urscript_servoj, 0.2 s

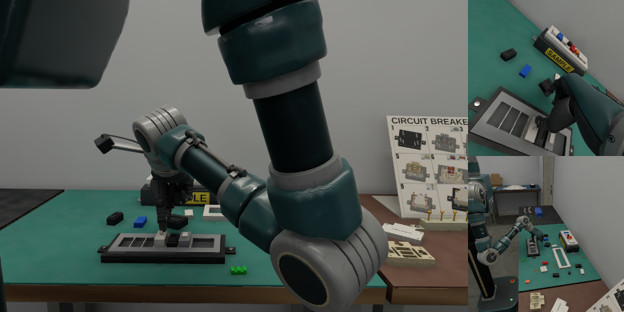R joints 4 22 -38 124 -4 -85 44, 413 -46 48, 0 1 -100, 100 1 0, 30, tips 14 16 124, 15 78 125, 7 43 74, -10 40 66, -21 39 60. Torso joints 778. Base. Camera -224 -176 309, 98 -1 -19, -1 -100 2
servoj([0.0766, 0.3892, -0.6717, 2.1673, -0.0770, -1.4895, 0.7623])
rq_move(176)
set_thumb([0.014, 0.016, 0.124])
set_index([0.015, 0.078, 0.125])
set_middle([0.007, 0.043, 0.074])
set_ring([-0.010, 0.040, 0.066])
set_little([-0.021, 0.039, 0.060])
set_torso([0.778])
set_base([0.000, 0.000, 0.0000])

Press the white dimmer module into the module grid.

servoj([0.0565, 0.3929, -0.6806, 2.1308, -0.0956, -1.4426, 0.7730])
rq_move(175)
set_thumb([0.015, 0.016, 0.124])
set_ring([-0.010, 0.040, 0.065])
set_torso([0.777])
